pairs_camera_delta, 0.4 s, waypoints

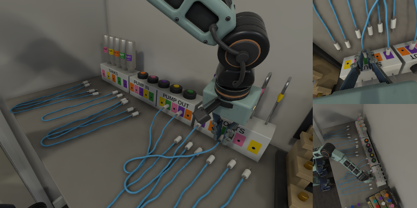R 184 90 446, 19 66 73, -74 -38 55, 12. Base. Camera 1227, 6 -85 -52

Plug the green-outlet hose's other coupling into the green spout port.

position x=+1 y=+0 z=+3 grip=-12
